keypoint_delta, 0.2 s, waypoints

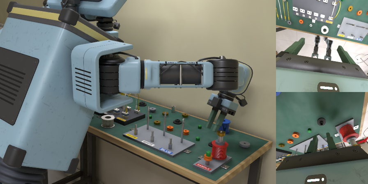R 307 528 1243, -35 92 -19, 49 0 -87, 29. L -126 314 1417, 0 100 0, 73 0 -68, 110. Base. Camera 605, 1 30 95, 100 -3 0

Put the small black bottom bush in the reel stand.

R508521501496498500494498499 L500500500 B500500500
